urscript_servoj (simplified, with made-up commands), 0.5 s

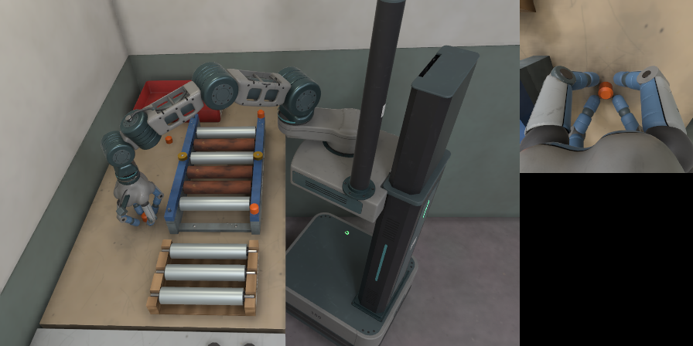R joints -24 -41 59 55 0 66 77, 426 541 19, 0 0 -100, 98 -19 0, 37, tips 0 -28 157, 29 0 158, 0 28 157, -29 0 157. Torso joints 586. Base. Camera -333 914 933, 45 -54 -71, -80 -60 -5
servoj([-0.4241, -0.7172, 1.0220, 0.9628, -0.0086, 1.1563, 1.3413])
rq_move(196)
set_thumb([0.000, -0.028, 0.157])
set_index([0.029, 0.000, 0.158])
set_middle([0.000, 0.028, 0.157])
set_ring([-0.029, 0.000, 0.157])
set_torso([0.586])
set_base([0.000, 0.000, 0.0000])

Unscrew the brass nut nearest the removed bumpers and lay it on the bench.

servoj([-0.4773, -0.6469, 0.8809, 0.9019, -0.0174, 1.3580, 1.3333])
set_middle([0.000, 0.029, 0.157])
set_base([0.000, 0.000, 0.0001])
